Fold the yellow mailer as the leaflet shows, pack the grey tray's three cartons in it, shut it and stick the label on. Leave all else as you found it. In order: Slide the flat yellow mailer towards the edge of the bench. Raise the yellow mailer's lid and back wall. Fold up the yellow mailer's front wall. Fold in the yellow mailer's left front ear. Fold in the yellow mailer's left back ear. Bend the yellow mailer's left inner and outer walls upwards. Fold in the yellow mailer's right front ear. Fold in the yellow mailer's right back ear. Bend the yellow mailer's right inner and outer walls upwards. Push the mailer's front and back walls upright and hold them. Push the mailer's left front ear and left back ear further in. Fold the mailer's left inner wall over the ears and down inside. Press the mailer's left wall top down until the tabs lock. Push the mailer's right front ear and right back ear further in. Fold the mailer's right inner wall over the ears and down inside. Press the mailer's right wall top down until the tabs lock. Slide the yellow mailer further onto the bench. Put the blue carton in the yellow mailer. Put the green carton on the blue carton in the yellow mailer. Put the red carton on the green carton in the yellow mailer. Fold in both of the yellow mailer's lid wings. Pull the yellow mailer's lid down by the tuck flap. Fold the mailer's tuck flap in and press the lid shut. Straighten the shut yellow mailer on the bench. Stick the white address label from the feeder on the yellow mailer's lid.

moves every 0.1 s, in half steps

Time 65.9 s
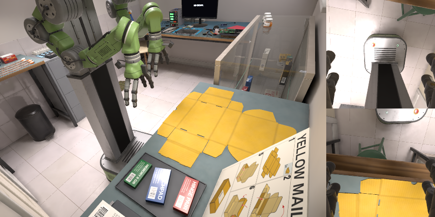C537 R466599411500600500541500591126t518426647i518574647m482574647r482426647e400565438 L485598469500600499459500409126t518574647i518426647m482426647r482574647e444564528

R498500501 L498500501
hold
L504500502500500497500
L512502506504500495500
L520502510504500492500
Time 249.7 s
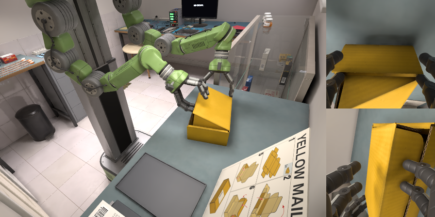C537 R525602393571563469435576508059t518465646i518540647m482538647r482463647e414594429 L551616427485591462594501466110t518563647i518437647m482435646r482565647e497576489

R507508482528508481500t500503500i500495500m500494500
R509506488517504489500i500494500m500493500 Lm500516504r500489502
Ri500494499m500492500
R509502496i500494500
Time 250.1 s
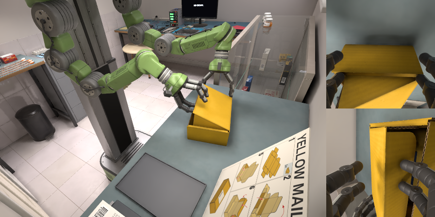C537 R525603391574562473440578517052t518467646i518536647m482535647r482467647e412594429 L551616427485591462594501466110t518563647i518437647m482435646r482565646e497576489

R508502497i500494500m500493500 Lm500517504r500488502
Ri500495500
Rm500494500
Lm500518504r500488502
R508504497502500499500t500503501m500498500r500503500
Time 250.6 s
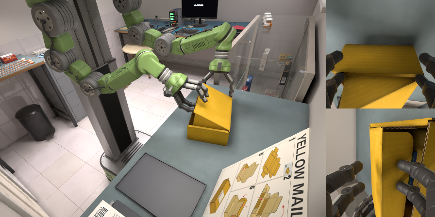C537 R525603391574562473441579517049t518467646i518532647m482531647r482467647e412594429 L551616427485591462594502466110t518563647i518437647m482435646r482564646e497576489

R505512496504500495500t500504499i500492498m500492498r500508498
R502518496503500490500t500505499i500490498m500490498r500509498 Lm500519503
R500522497501500489500m500492498
R500520497i500495499m500495499
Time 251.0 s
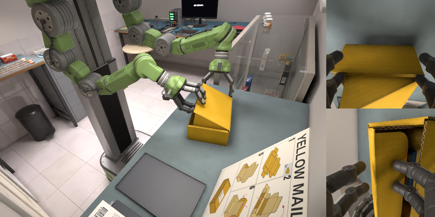C537 R525605391577558474445581518036t518472646i518524645m482524645r482475645e409596430 L551616427485591462594502466110t518563647i518437647m482435646r482564646e497576489

R500518497500500500500t500501500i500498500 Lm500520504
R502516499503500508500
R500514500506500518500 Lr500487503
R500510500509500526500 Lm500521505
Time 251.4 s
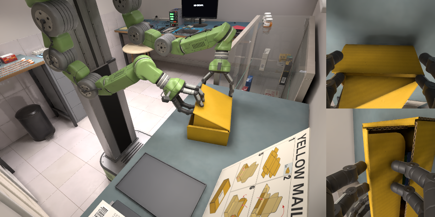C537 R523607392574562475441578519034t518473646i518523645m482523645r482475645e409595430 L551616427485591462594502466110t518563647i518437647m482435646r482564646e497576489

R502508499511500527500
R500510500510500530500
R497514500510500533500 Lm500522505r500487503
R496516501512500536500
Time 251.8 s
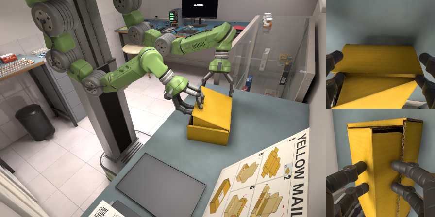C537 R522609392560577480427563524034t518473646i518523645m482523645r482475645e418591427 L551616427485591462594502466110t518563647i518437647m482435646r482563646e497576489

R496518501514500535500t500505500i500495500m500495500r500506500
R497518500513500533500 Lm500523504
R497518500510498533500 Lm500524504
R499516498510498533500i500498499r500505499 Lr500488503
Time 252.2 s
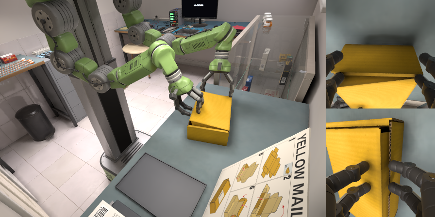C537 R520613393540591487414542529026t518477646i518519645m482519645r482477646e428584423 L551616427485591462594501466110t518563647i518437647m482435646r482563646e497576489

R500514500509500528500r500503500 Lm500525504
R502514499508500524500t500495501i500508502m500509502r500496501
R503512498505500516500i500509502r500494502 Lm500525504
R503510498503500510500r500494502 Lm500526504
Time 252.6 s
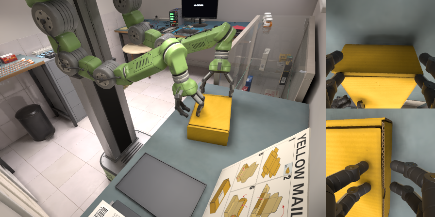C537 R519615393524597492408525530033t518474646i518524646m482524646r482476646e435579421 L551616427485591462594501466110t518563647i518437647m482435646r482563647e497576489

Rr500494501
R503506498r500495501
Lm500527504
hold
hold
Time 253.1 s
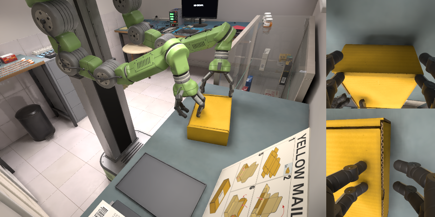C537 R519616393522597493408523530038t518473647i518527646m482527647r482472647e436578421 L551616427485591462594501466110t518563647i518437647m482435646r482563647e497576489

R503480475504500502500
R504458446508498501500 Lm500528504
R509462420513498500500r500501500
R510488404516496501500r500503499 L493546500
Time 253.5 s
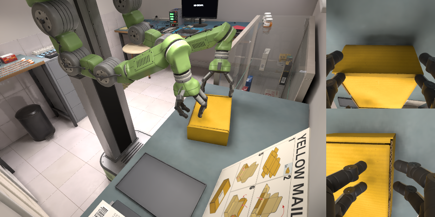C537 R520609384522598498407521531038t518473647i518527646m482527647r482470647e440573415 L551616427485591462594501465110t518563647i518437647m482437646r482563647e497576489

R511500396517496499500
R511504399517498499500 L492544499
R508524421512498499500 L492538499
R503546448506498498500 L492528499
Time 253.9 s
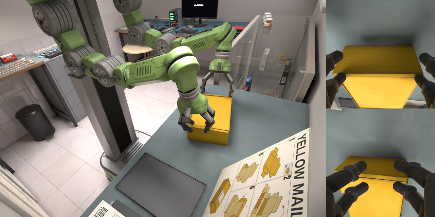C537 R521611365521597510406517531038t518473647i518527646m482527647r482473646e446567401 L551616427485592463593501464110t518563647i518437647m482438647r482563647e497576489

R500560477 L490520500
R500558497 L492514499m500523503r500488502
R502536509 L492514499
R501512514 Lm500521503
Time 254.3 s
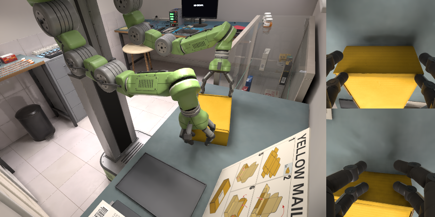C537 R522622362522597511406517530038t518473647i518527646m482527647r482473646e446571400 L551616428485592464593501464110t518563647i518437647m482441648r482563647e496576489

R492500519500506500500 L496514501502498496500m500520503
R480502523500512500500 L498514504502504496500m500519503
R471502527500516500500 L502516506502512496500m500517502
R467502536500518500500 L503516508502516496500m500515501
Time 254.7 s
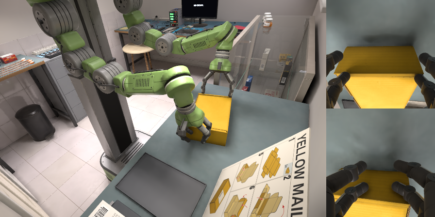C537 R518622366523597509409518537038t518473647i518527646m482524646r482473646e441574404 L552616428483592465591501459110t518563647i518437647m482443649r482562647e498575489

R467500543501520502500 L504516512502516496500m500513501
R471500545503520500500m500504500 L505516514500516497500m500512501r500489501
R478502540502518499500 L506516511500514497500m500511501
R483502533502514499500m500504500 L503514508502512496500m500510501r500490501
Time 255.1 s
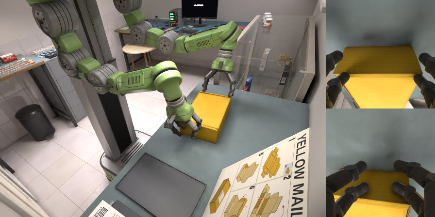C537 R511622373524597506415518550038t518473647i518527646m482525646r482473646e433578411 L553616429479592467585501447110t518563647i518437647m482442648r482561647e501573488

R491502522503508500500m500505501 Lm500509501
R499500511 L498514504m500508501r500492501
Rr500500501 L497514502502498499500m500507501
Rm500505502 Lm500507501r500493501
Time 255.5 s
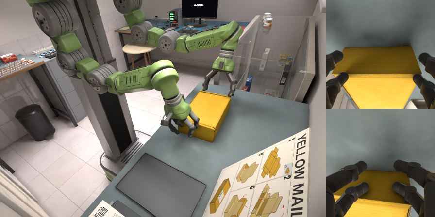C537 R510622375524597505417518552038t518473647i518527646m482526646r482473646e432579412 L554616430478592469583500444110t518563647i518437647m482441647r482560647e502572488

Lm500506501r500494501
R501494504500502500500 L496508505m500506501
R493464480500508497500 L495478506502494499500m500505501r500495501
R479432456501520494500m500505501 L494448505502490496500m500504501r500495501
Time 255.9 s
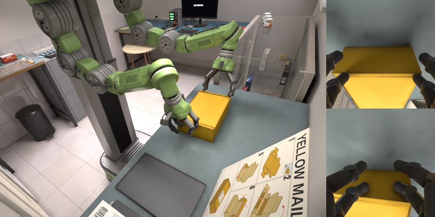C537 R510619374525597505418518554038t518473647i518527646m482529648r482473647e432578412 L554615430478592469584501445110t518563647i518437647m482444648r482559647e501572488

R467418450500544487500m500501500 L499438478510490487500m500496500r500499501
R460426458499568483500t500503500i500498500m500495499r500504499 L504452446519492478500t500496500i500501500m500499499r500499500
R458432459501580482500t500505500i500495500m500493499r500506499 L509464423523496475500t500491500i500507500m500505499r500494499
R460438458503582480500m500493499 L511474416524498472500t500487500i500511500m500508499r500492499
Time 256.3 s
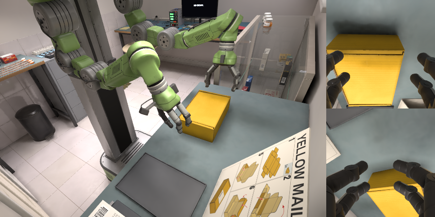C537 R503603363535593492451526583034t518475647i518525646m482527647r482476647e425575412 L555604421492597478586496450104t518559647i518439647m482445647r482555648e501565479

R460446455507580480500t500505500i500495500m500494500r500504500 L516478415525498471500t500488499i500511499m500510499r500491499
R458454452511576479500t500503499i500496499m500495499r500504499 L514480423524498472500i500511500m500509500r500496500
R453464445521574474500t500511497i500485495m500484495r500515495 L506484452514498482500t500495500i500510500m500504500r500495500
R447472440528572471500t500502499i500497499m500496499r500503499 L501492484t500496500i500505500m500504500r500495500
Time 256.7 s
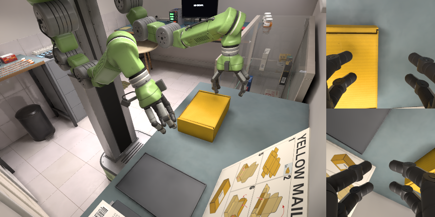C537 R494593352541588478509520598021t518482646i518518645m482519646r482483645e419573413 L558601406509599494586489449079t518547646i518453647m482455647r482547647e501557465

R441478437530572470500t500508498i500489497m500488496r500511497 Lt500496500i500505500
R441480437530570470500t500495502i500507503m500506503r500492503 Li500510499m500512499r500489499
R441488437530570470500m500506502 Lt500502500i500502500m500501500r500499500
R440490435530570467500 Lt500498500i500503500m500502500r500498500
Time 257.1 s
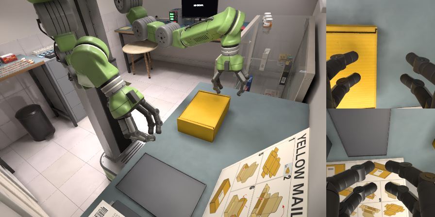C537 R482589338548584474559491581018t518482646i518517646m482516646r482484646e413572411 L558600406510599494586488450067t518544646i518461646m482462646r482539646e501557465

R432498431532566463500r500496501 Lt500499500i500496500m500495500r500504500
R421502427533562457500i500501500
R410508425533560454500
R403516426532558453500 Li500499500
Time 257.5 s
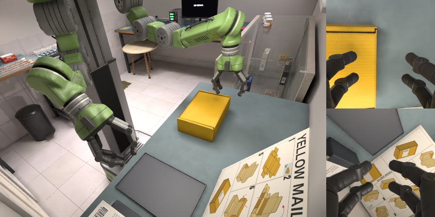C537 R466589321559575469579454540024t518480647i518520647m482520646r482480647e407572409 L559600406510599494586488450070t518543646i518457646m482458646r482542646e501557465

R401522430532558450500
R401530437531556448500
R408542455527546439500
R417556473519538433500
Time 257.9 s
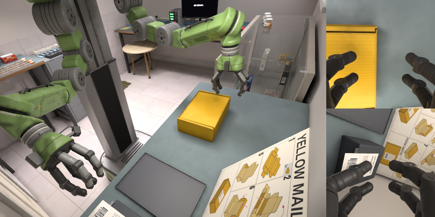C537 R446595307572557459560420496024t518480647i518520646m482520646r482480647e399576409 L558600406510599494586488450070t518543646i518457646m482457646r482542646e501557465

R438570485510528434500
R460576490501520442500
R487580493489512453500
R504574492483504465500
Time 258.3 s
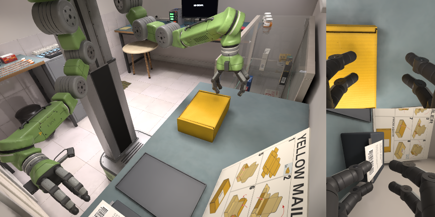C537 R437610304583524449520403487024t518480647i518520646m482520646r482480647e396587412 L558600406510599494586488450070t518543646i518457646m482457646r482542646e501557465

R508546497488502481500
R503514500
hold
hold
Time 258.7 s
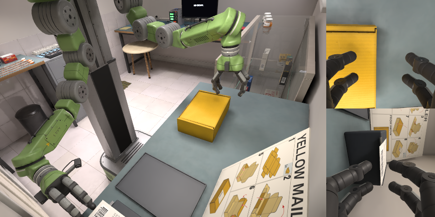C537 R438616303584514447512401492024t518480647i518520646m482520646r482480647e396590411 L559600406510599494586488450070t518543646i518457646m482457646r482542646e501557465

hold
hold
R500498503
R499496506 L499498506
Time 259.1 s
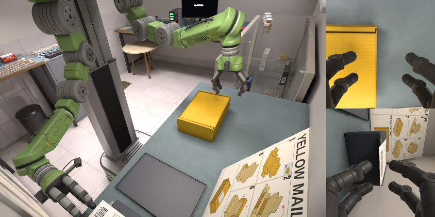C537 R438616303584514447512401492024t518480647i518520646m482520646r482480647e396590411 L558600406510599494586488450070t518543646i518457646m482457646r482542646e501557465

R498496507
hold
hold
hold
